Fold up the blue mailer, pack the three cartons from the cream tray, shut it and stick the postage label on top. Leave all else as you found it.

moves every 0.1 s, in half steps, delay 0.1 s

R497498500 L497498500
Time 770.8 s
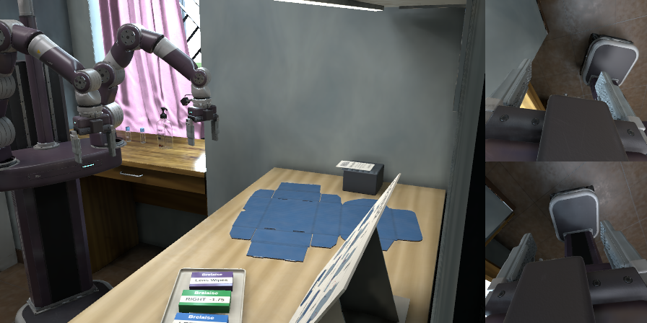C517 R388591575500600500424500435094e328500588 L462598643499600500423500436094e404504651

L488502489
L473506473499500499500
L460508455498500496500
L448508442497500494500
L440506435
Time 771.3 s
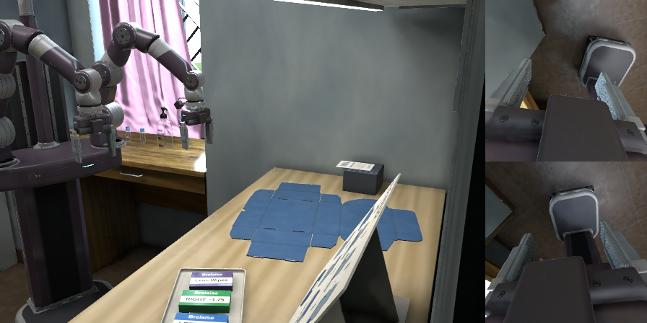C517 R388591575500600500424500435094e328500588 L455600634502600499423501436094e399502648

L438504435
L436502436
L435500438499500504500
L441500443500500506500
L450502454
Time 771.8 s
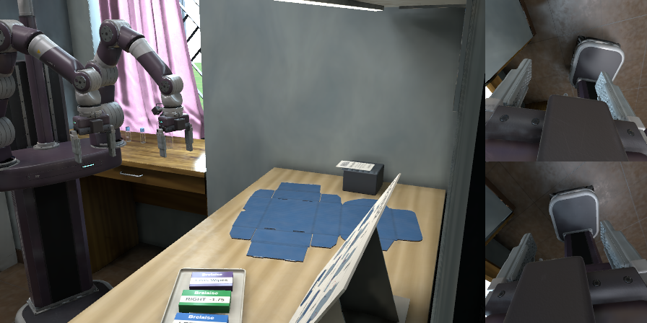C517 R388591575500600500424500435094e328500588 L438601617501600500423501436094e391500644

L466502472500500503500
L485498489
hold
hold
hold
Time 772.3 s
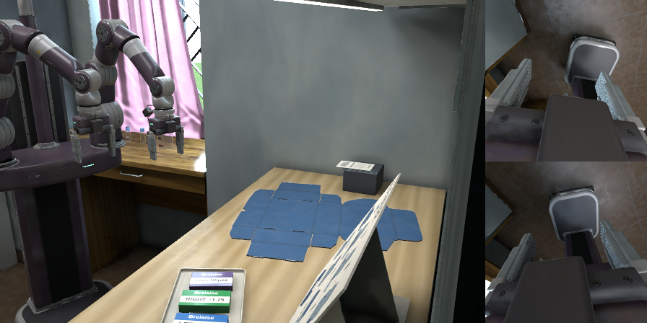C517 R388591575500600500424500435094e328500588 L434601613500600500423500436094e389500643

hold
hold
L497498500
hold
L497496500
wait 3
R497488500e500488500 L497488500e501488499
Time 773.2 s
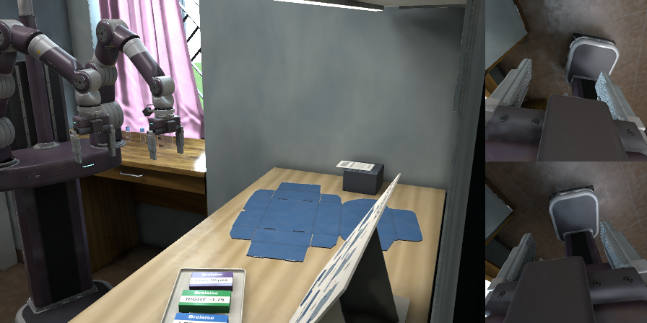C517 R388591575500600500424500435094e328500588 L434601613500600500423500436094e389500643

R497470500e500472500 L497472500e501472499
R497456500e499460501 L497456500e500460500
R497450500e497458500 L499448501e497458503
R499450501e497456500 L499448501e497458503
R499452501e499456501 L497452500e500458500
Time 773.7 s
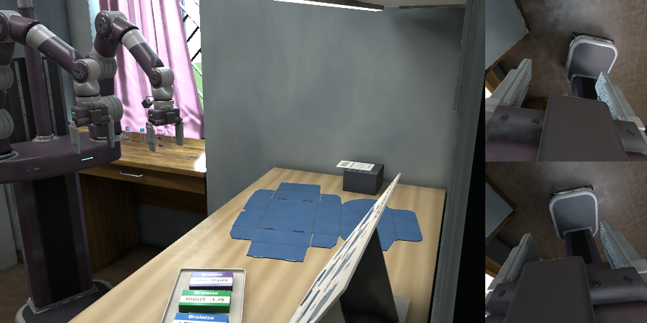C517 R388581575500600500424500435094e328490588 L434591613500600500423500436094e389490644

R497462500e503458500 L497462500e504458498
R497476500e504466498 L497476500e508466494
Le506486497
hold
hold
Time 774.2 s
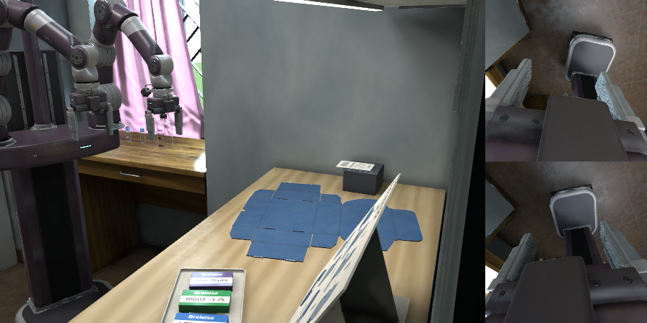C517 R388575575500600500424500435094e328483588 L434585613500600500423500436094e390483643

hold
hold
B502500502
B509501509
B519502518
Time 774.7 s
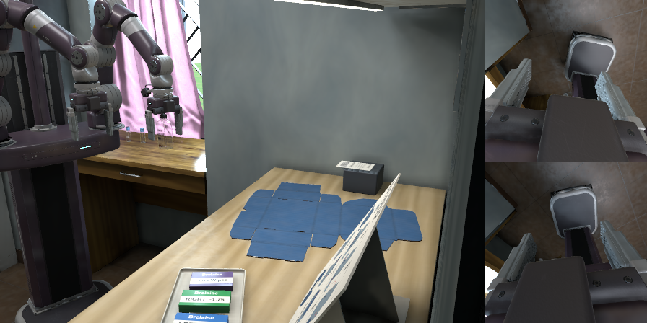C517 R388574575500600500424500435094e330483587 L434584613500600500424500435094e390483643

B530504528
B539505538
B547506546
B554508552
B559509557
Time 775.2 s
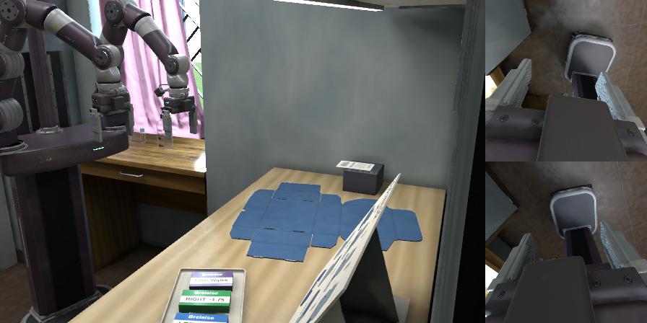C517 R412574571500600500434500425094e355483573 L452584615500600500433500425094e406483638

B563510561
R503500500 B564510562
B564510562
R499498501 B562510560
L497498503 B558509556
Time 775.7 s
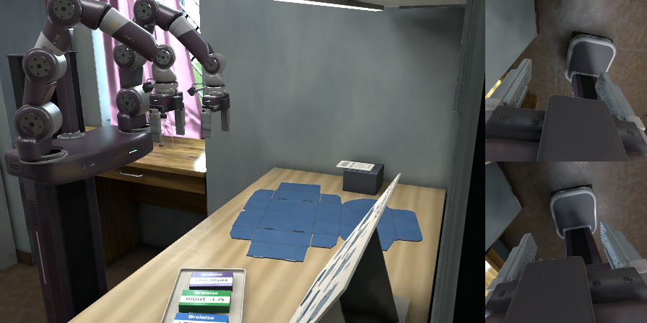C517 R454574571500600500453500412094e398484560 L482584623500600500453500412094e432483635

B552507550
B546506544
B537505535
B527504526
B517502517
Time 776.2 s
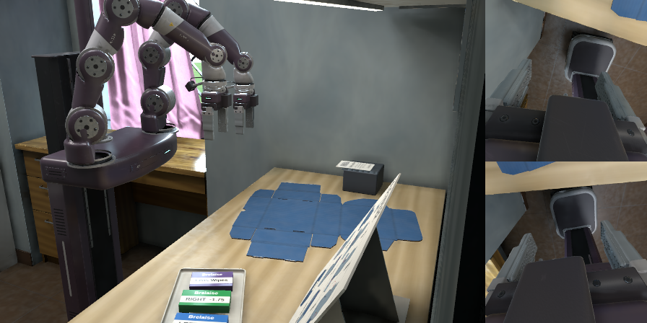C517 R483574577500600500469500405094e426483557 L503584634499600500468500405094e448483637

hold
hold
hold
hold
hold
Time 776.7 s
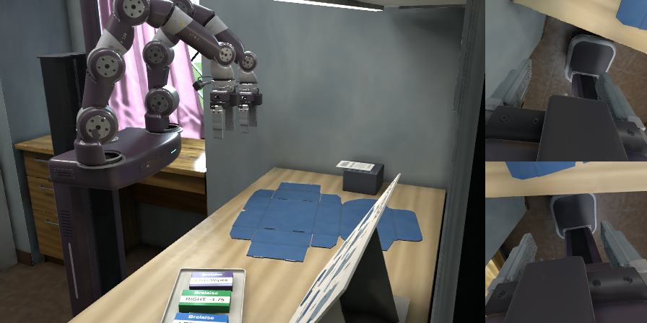C517 R485574579500600500471500404094e429483557 L503584636500600500470500405094e450483637

hold
hold
hold
R493504472500498497500 L502506483501510499496
R490512442501498493466 L508516467501522499500
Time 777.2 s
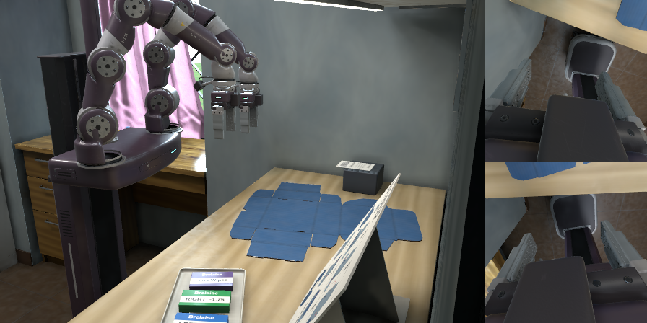C517 R486574578500600500471500404094e428483556 L504585635500600500469500405091e451484636

R491518418502496491500 L513522450503534497500
R491522403501494490500 L517526440504540498500
R494526397501494487500 L517528437504542498500
R501528398501496487500 L517530437503542497500
R518534403499496486500 L518530438501542496500
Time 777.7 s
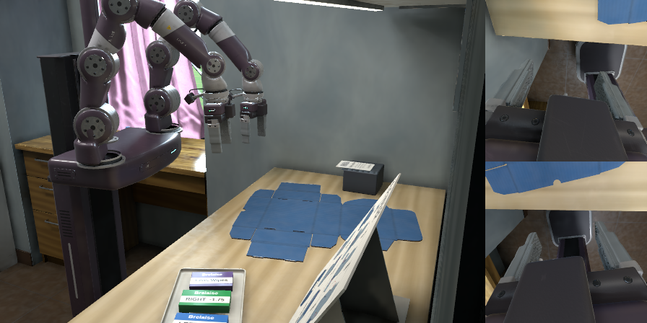C517 R485581553510599503476505403060e424482548 L509592621501600504439504421090e460488629

R536540411498494485500 L517530440501542496500
R558546428498494485500 L518530438503542497500
R574550446498496485500 L518530438503542497500
R586550468497496486500 L518530438503542497500
R594548486495498487500 L518528438503542497500
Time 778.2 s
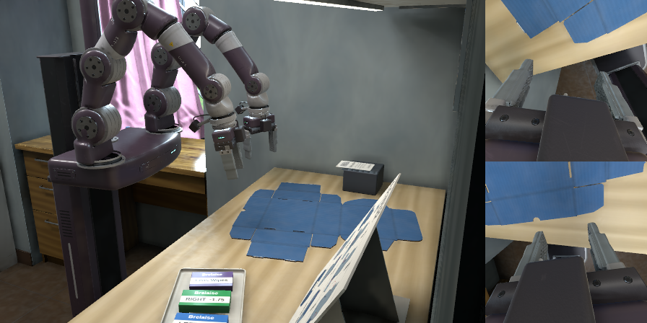C517 R500594534522597505481509402060e440490540 L514601604505600506413508452090e468494619

R598544500497500489500 L518528438501542496500
R598542511497500489500 L517528440501542496500
R600542515495500490500 L517530440503544497500
R598540514494502492500 L518530438503544497500
R598542508493504493500 L518528438503542497500
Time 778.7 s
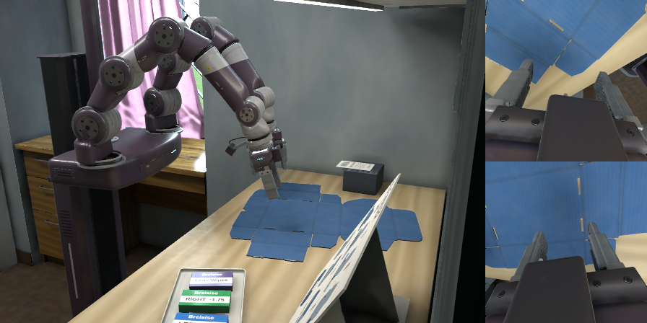C517 R527607535529596501482507402060e460506540 L520609586510599506401510491090e474503608

R592544500491506498500 L517528440501540496500
R575538489491506498500 L516522450500534497500
R550528484491506498500 L511514464501524499500
R524512489 L503506481500514497500
hold
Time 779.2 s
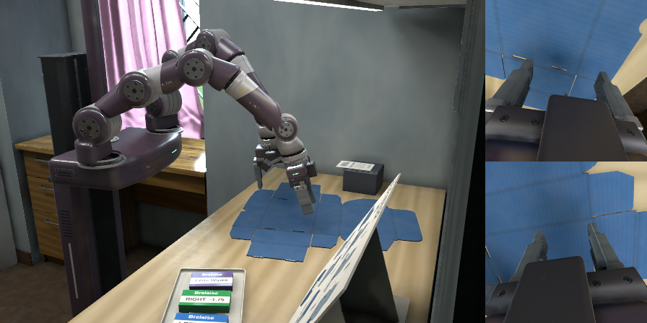C517 R546617533529595493477500403060e472522541 L525616573513599505403512522090e477510601

R499498501
hold
hold
hold
R500496503 L499500501
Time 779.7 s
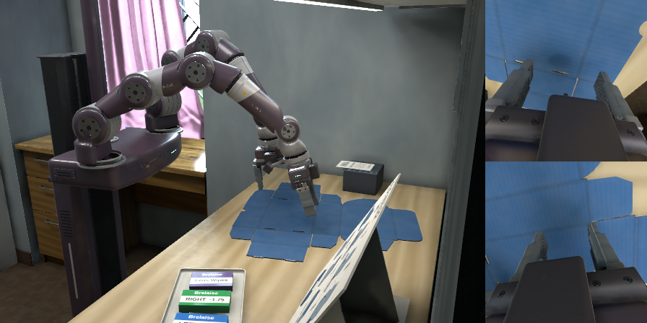C517 R547617533530595493477500403060e472523541 L525616573514599504403513523090e477510601

hold
hold
L499498501
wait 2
R503516503 L500516503
R510534504 L500536503
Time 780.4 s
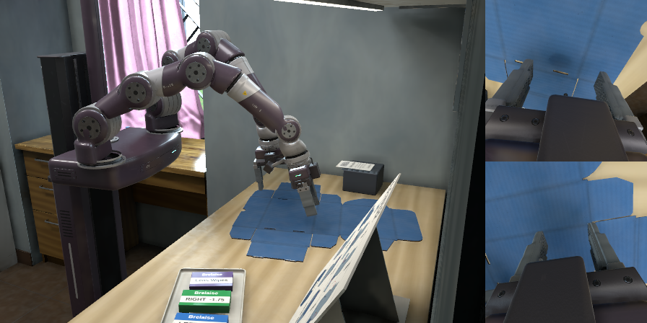C517 R547617533530595493477500403060e472524541 L525616573514599504403513523090e478511601

R513540504 L500544503
R509540502 L500542503
R501530501 L500528503
R499516501 L497516503
R497508500 L497508500
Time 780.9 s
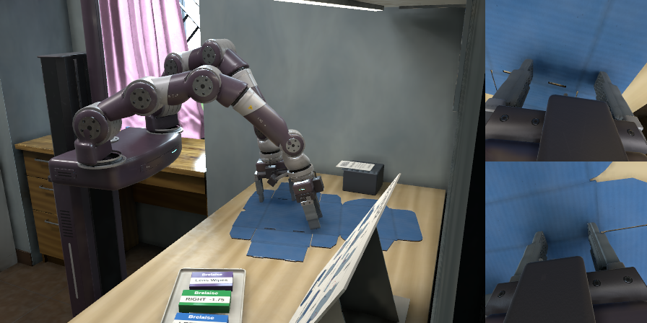C517 R550627534530595493477500403060e475532541 L525627574514599504403512523090e481517599

R497506500 L497510500
hold
hold
L497494500
R496508502 L493482502
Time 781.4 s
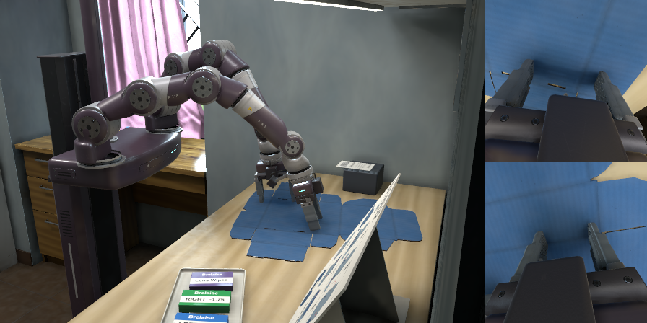C517 R550628534531595493477500403060e476532541 L525627574513599504403512523090e481517599

R482508508 L475480507
R467508516 L454488515501500499500
R453508522 L444492520501502499500
R446508524 L443494518
R442508525 L444494517
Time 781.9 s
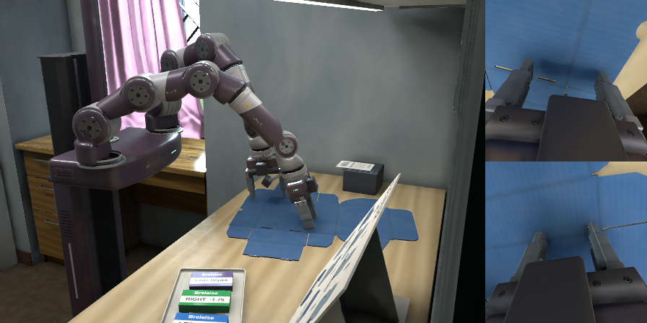C517 R544628537531595493477500403060e473525543 L515624577515599504404513524090e474510600

R445508525 L444494517503502500500
R446510527 L443494518
R445510525 L443496518
R445510525 L443496518500502500500
R443510527 L444496520503502500500
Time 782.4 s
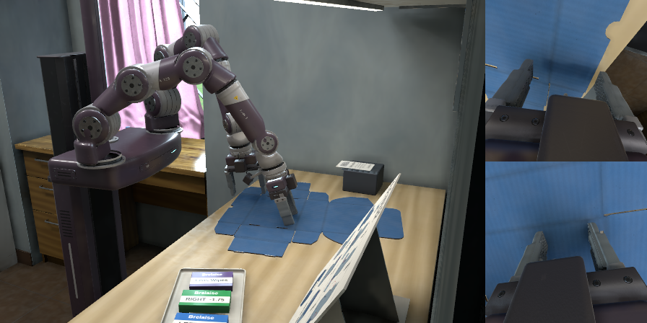C517 R530627543532594493477500403060e467518547 L500623582515599505404514525090e465504602

R442510525 L446494518503502500500
R443510524 L444496517
R450510522 L448506515500502500500
R456510519 L457514515
R471510514 L475510510
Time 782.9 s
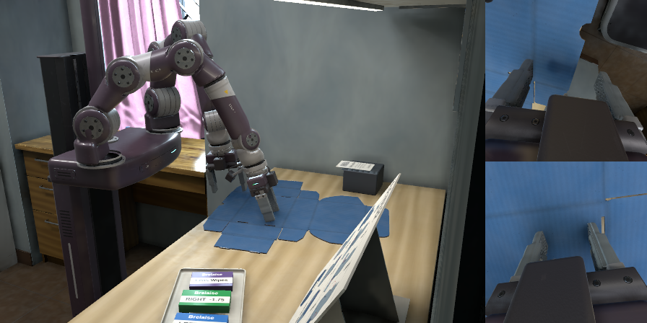C517 R518627549532594493477500403060e461514551 L485623586517598506405515527090e457503604

L492504503
hold
R492510500
hold
L501498501
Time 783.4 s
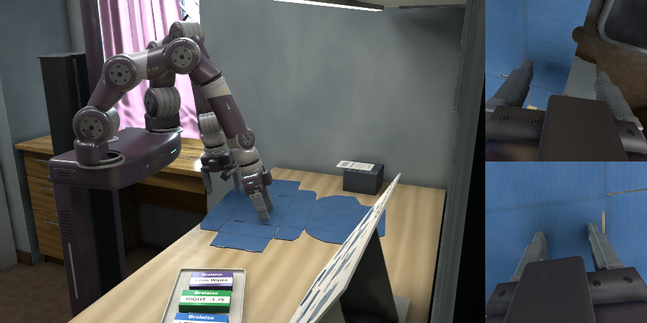C517 R516627550531595493477500403060e461514551 L483624587516598506405514527090e457503604

R492512500 L519502503500502500500
R493514499 L534506507501504499500
R493516499 L533518503
L524528495500500500500
L520522493
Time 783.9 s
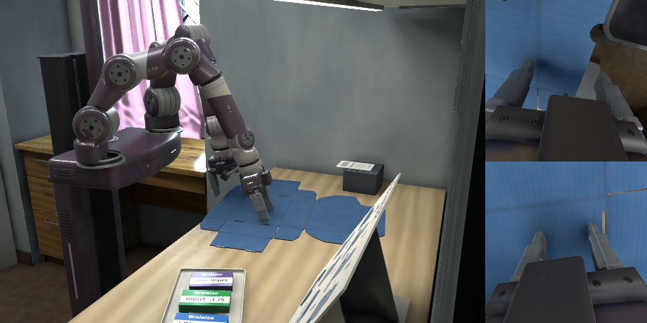C517 R516627550531595493477500403060e461514551 L490628587516599506405514529090e463507602

L520510493
L518502495
L514496497
L510488498
L507478498500500500489
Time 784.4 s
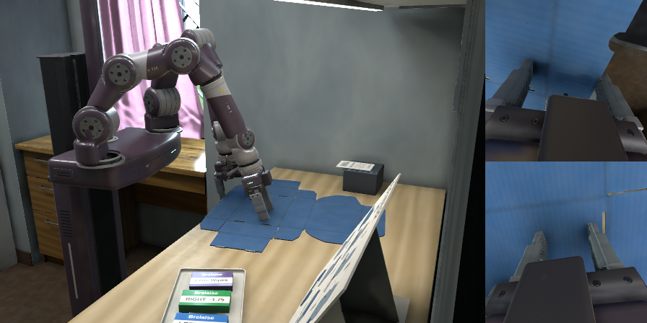C517 R516627550531595493477500403060e461514551 L494629586516599506405513529091e465508601

L507470495
L508464494499500499471
L511462494496500499500
L518462489492500500489
L525466490489500503500
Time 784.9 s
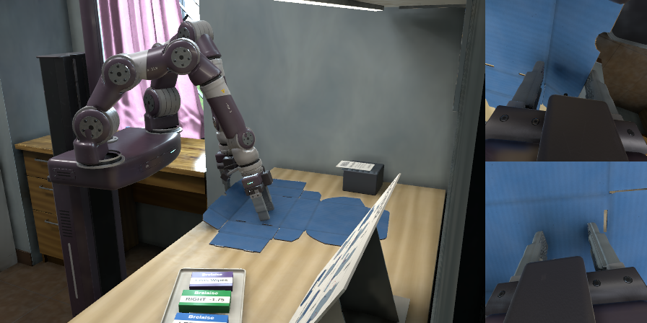C517 R517627550532595493477500403060e461514551 L495620586515599504405513529052e464501605

L535470488487500505494
L543478488489500506500
L548486486490500505500
L549494488489502503500
L549500488489502503500
